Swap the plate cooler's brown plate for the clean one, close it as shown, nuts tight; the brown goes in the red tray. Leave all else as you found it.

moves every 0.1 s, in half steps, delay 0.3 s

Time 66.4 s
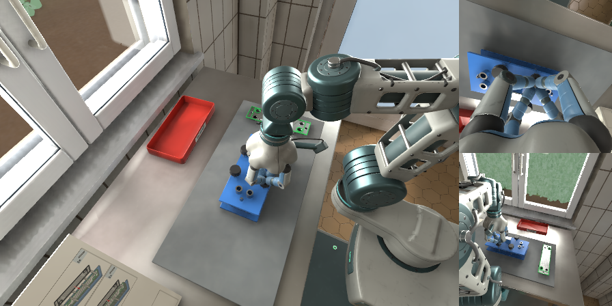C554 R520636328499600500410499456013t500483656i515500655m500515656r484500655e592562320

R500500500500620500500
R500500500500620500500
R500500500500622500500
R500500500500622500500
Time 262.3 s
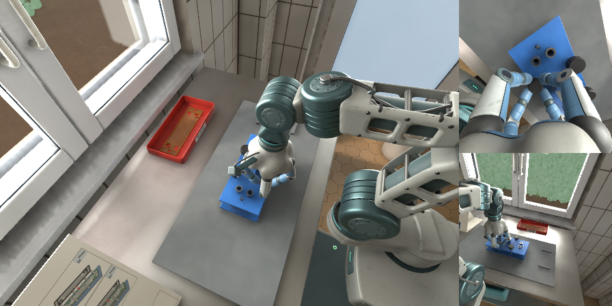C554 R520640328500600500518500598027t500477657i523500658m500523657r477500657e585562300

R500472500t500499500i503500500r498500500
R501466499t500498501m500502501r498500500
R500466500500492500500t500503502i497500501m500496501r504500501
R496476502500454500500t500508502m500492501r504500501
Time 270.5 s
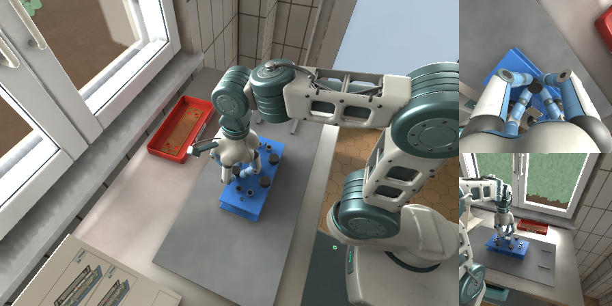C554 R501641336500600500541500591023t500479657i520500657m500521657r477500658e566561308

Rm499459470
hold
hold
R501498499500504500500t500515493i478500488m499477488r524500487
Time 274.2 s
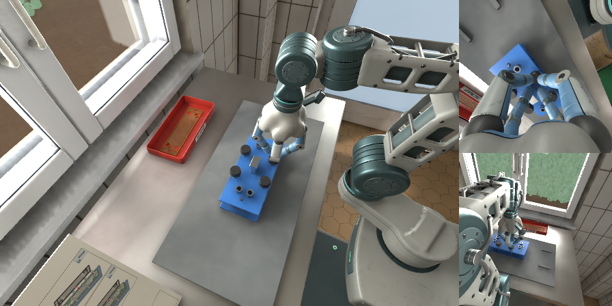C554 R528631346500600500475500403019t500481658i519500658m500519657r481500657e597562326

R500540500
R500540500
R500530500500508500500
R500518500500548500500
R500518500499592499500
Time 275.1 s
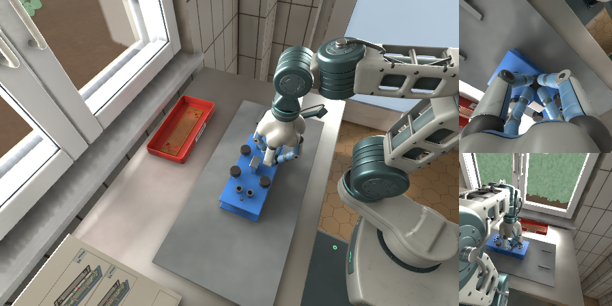C554 R527637345499600500443500418018t500481657i519500657m500519657r481500657e596562325

R500516500499618499500
R500516500499618499500
R500516500499618499500
R500516500499618499500
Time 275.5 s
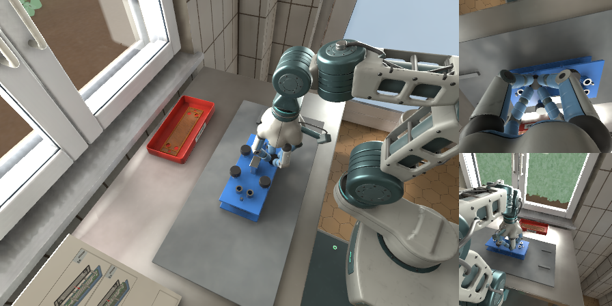C554 R527637345499600500400499502018t500481657i519500657m500519657r481500657e593562317

R500516500499618499500
R499516499499618499500i500500502
R499516499499618499500r499500501
R500514500500612497500t500493501i508500501m500507501r493500501
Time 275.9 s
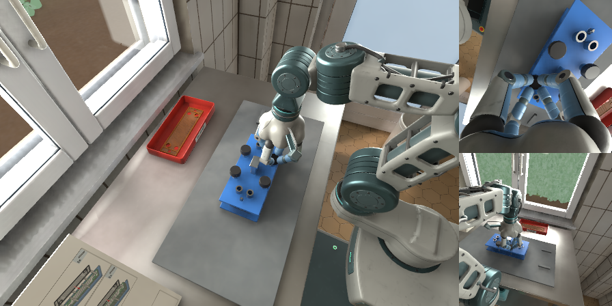C554 R527638345499600500429499570018t500481657i519500657m500519657r481500657e591562313

R500504500500572497500t500487501i514500501m500513501r487500501
R500488500t500487500i513500500m500513500r487500500
R500482500t500495499i506500499r493500499
Rt500501499i500500499m500501499r500500499
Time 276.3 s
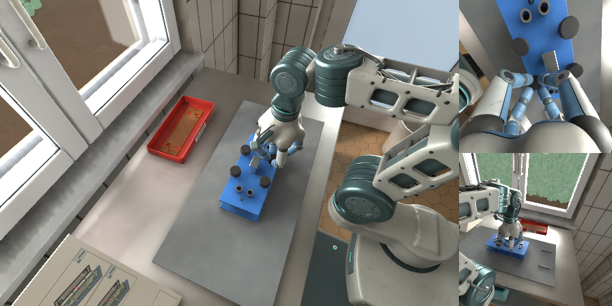C554 R527638345500600500506500600022t500479658i520500658m500520658r479500658e587562306

Ri498500499m500498500
R500502500t500502500m500497500
R500510500
R500520500i499500500r501500500
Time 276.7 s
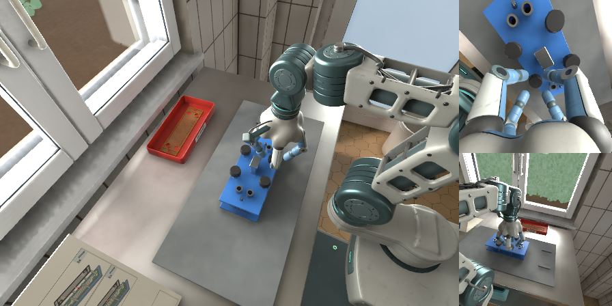C554 R527636345500600500517500599044t500469657i531500658m500532658r468500657e587562306

R500522500
R500516500t500505500i495500500m500494500r504500500
R500510500i495500500r504500500
R500504500t500505500i495500500m500494500r504500500
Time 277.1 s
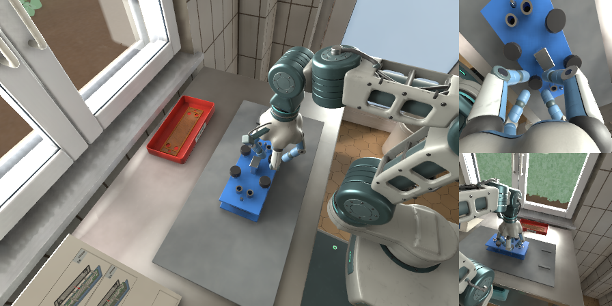C554 R527639345500600500517500599039t500471657i529500657m500529658r471500657e586562306

Rt500505500i495500500m500494500r504500500
Rt500505500i495500500m500494500r504500500
Rt500499500i495500500m500499499r504500500
Rt500506497i492500496m500490495r507500497
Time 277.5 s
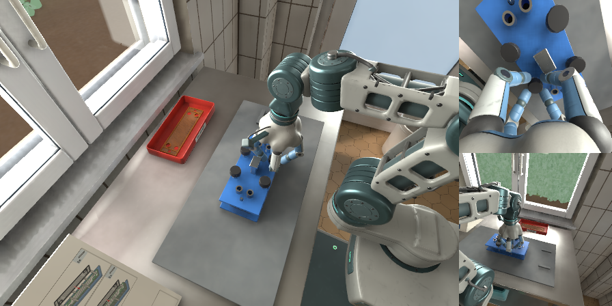C554 R527641345500600500517500599029t500476657i525500657m500524658r474500657e586562306

Rt500517491i476500486m500473485r523500487
R500502500500506500500t500527484i463500474m500460473r537500475
R500500500500526500500t500529482i459500470m500456468r540500471
R500498500500546500500
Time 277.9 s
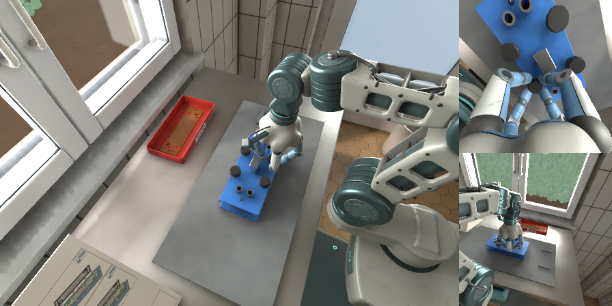C554 R527641345500600500517500599025t500478657i522500658m500522658r477500657e586562306

R501498501500552500500r540500471
R503498500500548500500
R501498499500532500500
hold
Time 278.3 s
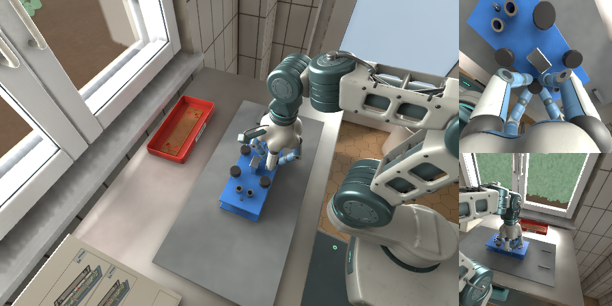C554 R527641345500600500537500593023t500479656i520500657m500521658r478500657e585562305

hold
R500498500500504500500t500521488i468500479m500466478r531500480
R500498500500502500500t500507497i488500495m500487495r511500495
Rt500499500i501500500m500501500r499500500
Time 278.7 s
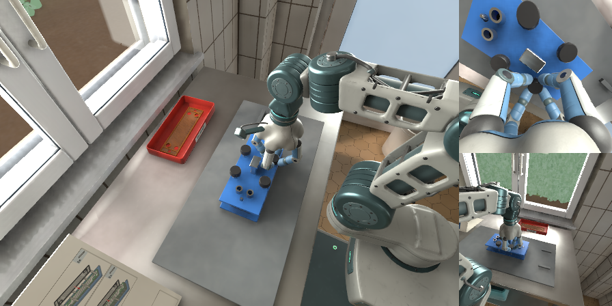C554 R527641345500600500550500587022t500480656i520500657m500521658r479500656e584562303

R500498500499506501500t500497500i503500500m500503500r497500500
R500496500t500496500i505500500m500505500r496500500
R503494500500502500500t500499500i502500500m500502499r499500500
R500484500t500498500i503500500m500503499r498500500
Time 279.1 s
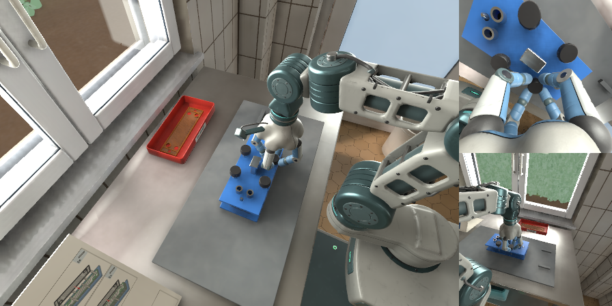C554 R527640345500600500549500587026t500478657i522500657m500523658r477500657e584562304

R500472500t500494500i507500500m500506499r494500500
R504450498t500481501i518500500m500518500r482500500
R510428496t500482501i517500500m500517500r483500500
R522416488
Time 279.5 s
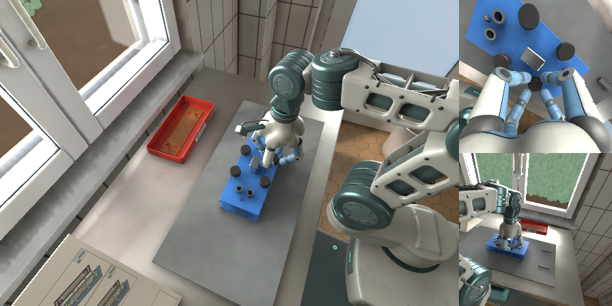C554 R527638345500600500550500587033t500475657i526500657m500527657r474500657e585562303

R535414481i506500500
R539420479
R538430481
R528450485
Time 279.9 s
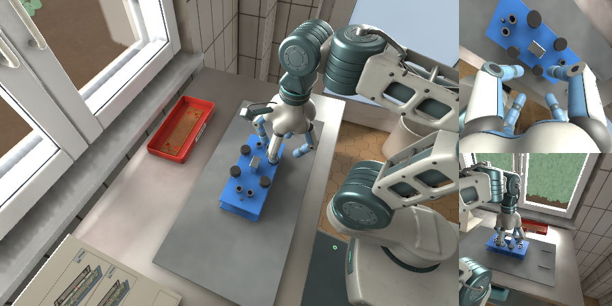C554 R531622344499600500550500587069t500456658i543500657m500544657r457500657e588563301

R520468491
R510484496
hold
hold
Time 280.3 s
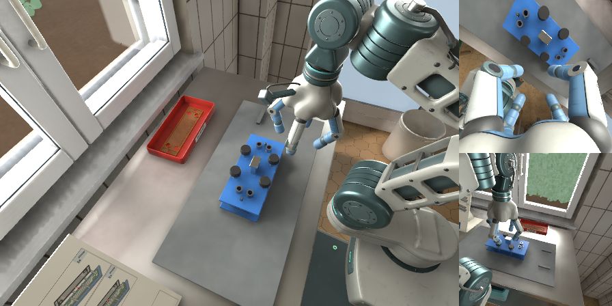C554 R538609340499600500550500587070t500456658i544500657m500545657r456500657e593565297

hold
hold
hold
hold
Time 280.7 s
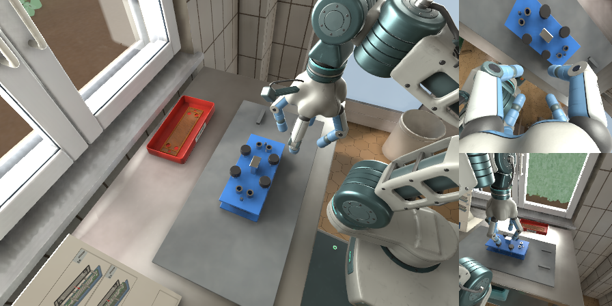C554 R538608339500600500550500587070t500456658i544500657m500545657r456500657e593565297

hold
hold
hold
hold
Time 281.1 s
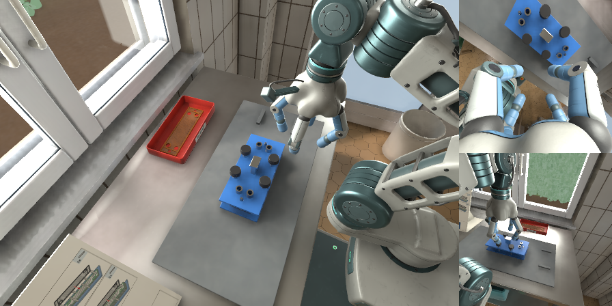C554 R538608339500600500550500587070t500456658i544500657m500545657r456500657e593565297

hold
hold
hold
hold
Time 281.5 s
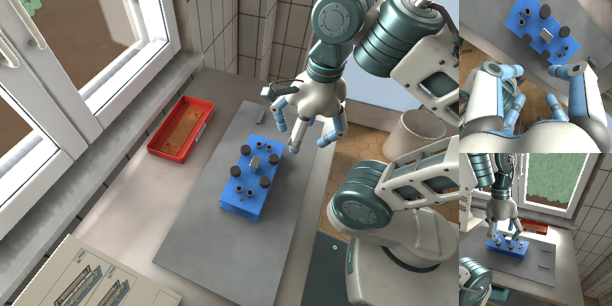C554 R538608339500600500550500587070t500456658i544500657m500545657r456500657e593565297

done
